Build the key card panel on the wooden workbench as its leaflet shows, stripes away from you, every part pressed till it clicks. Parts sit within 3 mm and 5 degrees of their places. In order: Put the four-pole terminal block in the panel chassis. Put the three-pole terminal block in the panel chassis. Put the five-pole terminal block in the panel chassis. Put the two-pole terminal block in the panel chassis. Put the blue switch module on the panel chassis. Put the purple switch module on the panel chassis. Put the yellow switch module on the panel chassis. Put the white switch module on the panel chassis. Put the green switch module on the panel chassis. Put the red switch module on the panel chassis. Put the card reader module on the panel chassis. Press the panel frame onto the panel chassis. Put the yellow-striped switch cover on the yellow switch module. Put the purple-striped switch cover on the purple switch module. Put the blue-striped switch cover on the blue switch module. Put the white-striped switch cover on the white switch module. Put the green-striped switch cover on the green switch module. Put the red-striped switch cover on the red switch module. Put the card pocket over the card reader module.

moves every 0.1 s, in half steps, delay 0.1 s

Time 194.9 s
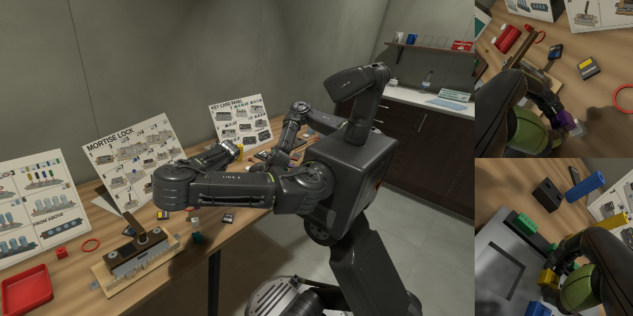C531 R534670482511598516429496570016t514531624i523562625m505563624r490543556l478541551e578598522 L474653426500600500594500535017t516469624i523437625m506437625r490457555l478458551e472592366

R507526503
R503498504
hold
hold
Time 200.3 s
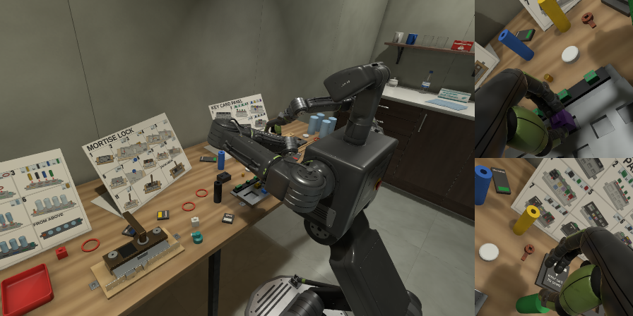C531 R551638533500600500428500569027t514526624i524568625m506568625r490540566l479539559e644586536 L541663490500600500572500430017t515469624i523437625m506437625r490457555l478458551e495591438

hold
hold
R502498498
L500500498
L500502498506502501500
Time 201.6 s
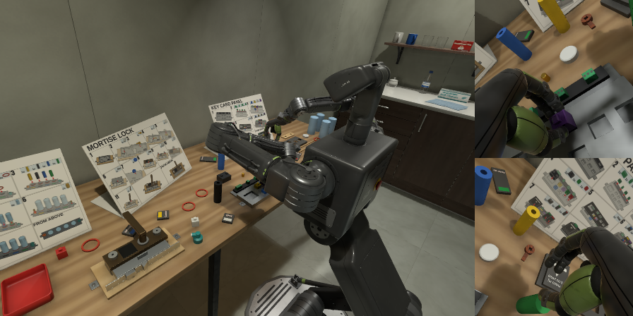C531 R551638533500600500428500569027t514526624i524568625m506568625r490540566l479539559e644586536 L541667490501600506571504430017t515469624i523438625m506437625r490457555l478458551e494595437

L500512498
L500512498500500498500
L499514496502500498500
L497516496502500498500
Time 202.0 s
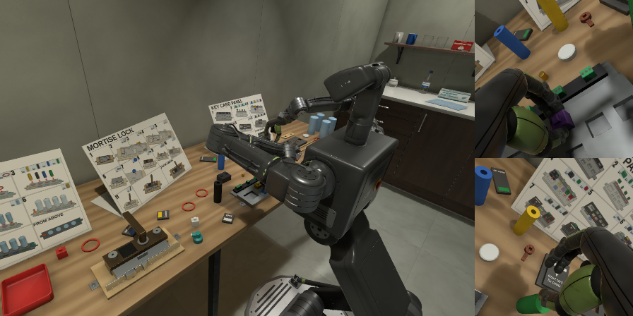C531 R551638533500600500428500569027t514526624i524568625m506568625r490540566l479539559e644586536 L541668490501600507571504430017t515469624i523438625m506438625r490457555l478458551e494596437

L497520496502500498500
L497522496502500498500
L499522496502500498500
L499524496502500498500e498512500
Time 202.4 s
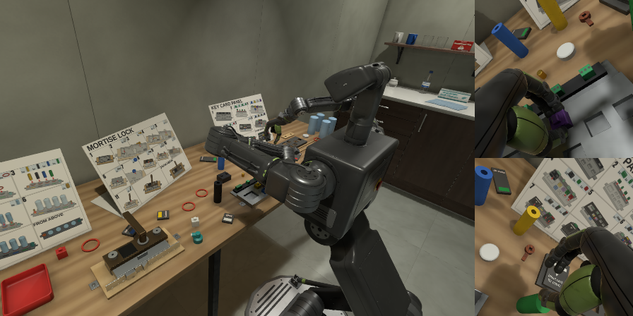C531 R551638533500600500428500569027t514526624i524568625m506568625r490540566l479539559e644586536 L541670490503600509571504430016t515469624i523438625m506438624r490457555l478458551e493597436

L500498500500500500500
L500498498500500498500
hold
L500502498500500500500
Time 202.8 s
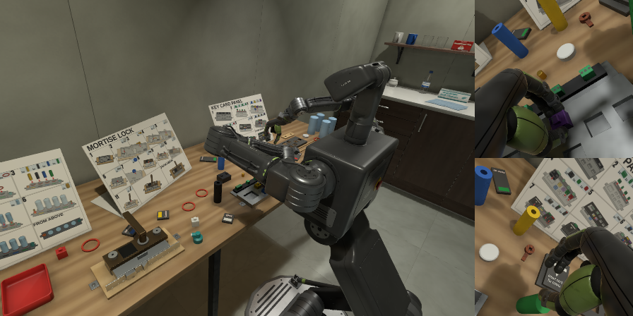C531 R551638533500600500428500569027t514526624i524568625m506568625r490540566l479539559e644586536 L541670490504599510571504430017t515469624i523438625m506438625r490457555l478458551e493597436

L500502498
hold
hold
L499500496
L499496496502500498500
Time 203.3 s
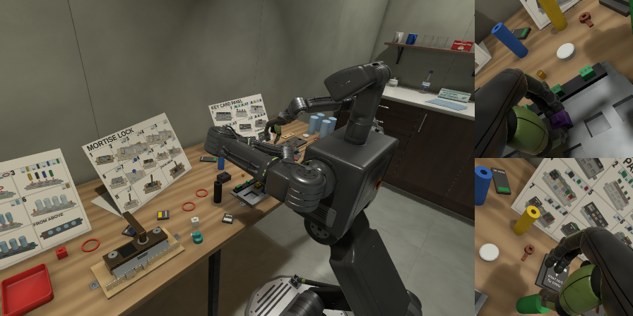C531 R551638533500600500428500569027t514526624i524568625m506568625r490540566l479539559e644586536 L541670490504599509571504430017t515469624i523438625m506438625r490457555l478458551e493597436

hold
L500496498
hold
hold
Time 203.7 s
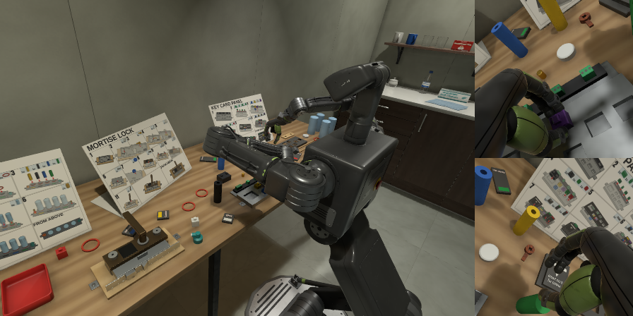C531 R551638533500600500428500569027t514526624i524568625m506568625r490540566l479539559e644586536 L541669490505599510571503430018t515470624i523437625m506437625r490457555l478458551e492597435

Lt501485495i499508497m500507497
Lt500496499i500502499m500502499
Lt500501500i500499500m500499500
Lt500503500i500497500m500497500
Lt500504500i500495500m500495500
Li500496500
Lm500498500r500501502l500501501
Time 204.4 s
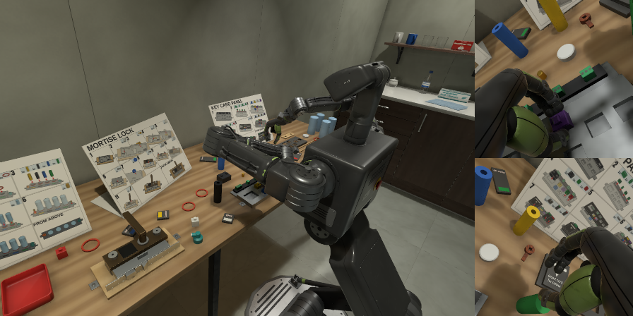C531 R551638533500600500428500569027t514526624i524568625m506568625r490540566l479539559e644586536 L541669490505599510571504430026t515474624i524433625m506433625r490457555l478458551e492597435

L499498496r500502504l500501504
L499494496r500504505l500501503
L500478498r500502506l501501505
L495462497t500503500i500497500m500496500r500500504
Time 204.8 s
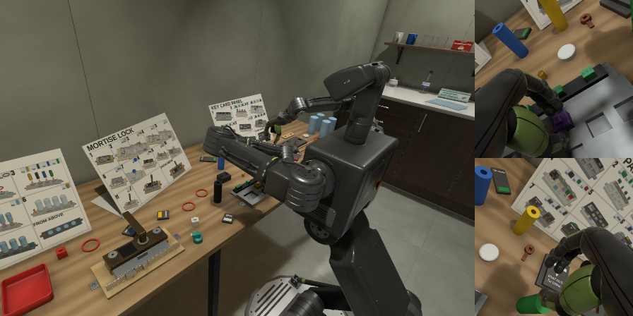C531 R551638533500600500428500569027t514526624i524568625m506568625r490540566l479539559e644586536 L541667490505599510571504430028t515475624i524432625m506432625r490460561l478460555e492596435

L476454493498502502500r500500502l500500503
L453454489498504502500r500500502l500500502
L423466485498508500500r500500502
L403478483498512500500r500500502
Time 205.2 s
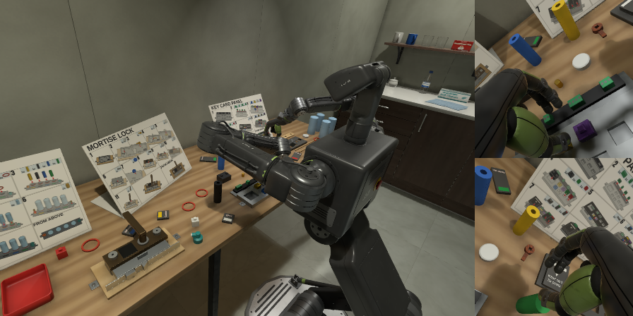C531 R551638533500600500428500569027t514526624i524568625m506568625r490540566l479539559e644586536 L531658489504600509569504427034t515477624i524429625m506428625r490460564l478460558e485589425

L394484481498512500500r500500502l501500501e452480404
L392484481498512500500e460480402
L394484479498512500500l500501501e468486404
L395486476498512502500e475490409
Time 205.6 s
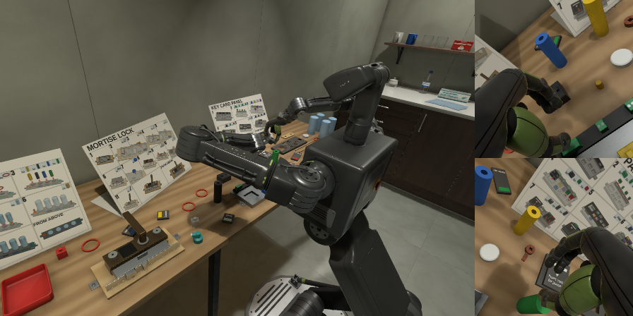C531 R551638533500600500428500569027t514526624i524568625m506568625r490540566l479539559e644586536 L507655485505600506561502421034t515477624i524429625m506428625r490460566l479461559e475585404

L396486470498512502500e482494410
L397486464498512502500e488494413
L401484457498514502500
L404484448498514502500
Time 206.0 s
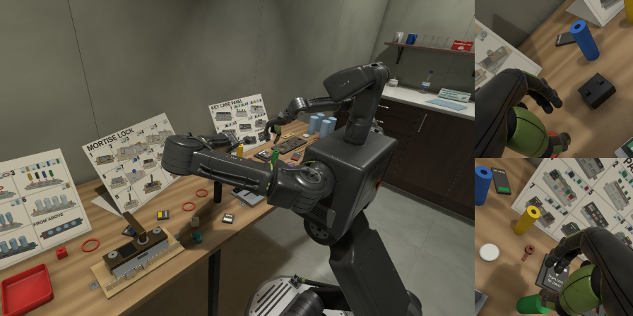C531 R551638533500600500428500569027t514526624i524568625m506568625r490540566l479539559e644586536 L484653477504600504553502415034t515477624i524429625m506428625r490460566l478461560e472584384

L408482441498514502500
L413484434496514503500
L420484426497514505500e512502418
L427486421499516504500e516506425
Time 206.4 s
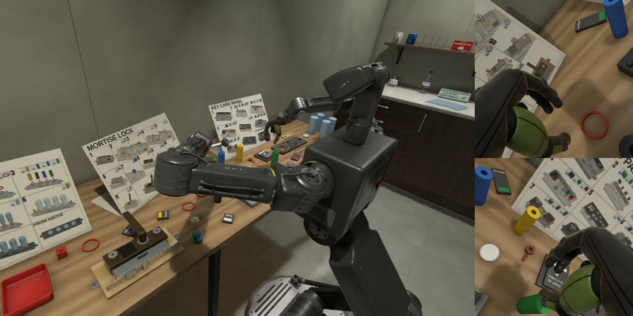C531 R551638533500600500428500569027t514526624i524568625m506568625r490540566l479539559e644586536 L465650463502600502544501410034t515477624i524429625m506428625r490460566l478461560e474585365

L428488419498516502500
L433498422496514503500
L444520434497512505500
L459538451498510502500
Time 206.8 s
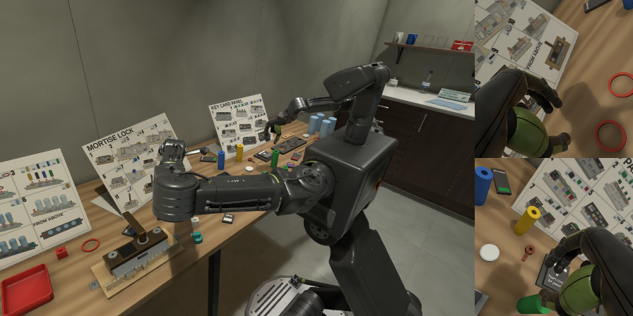C531 R551637533500600500428500569027t514526624i524568625m506568625r490540566l479539559e644586536 L450651446500600501534501406034t515477624i524429625m506428625r490460566l478461560e477590351

L480544473
L496538491
L502520500
hold
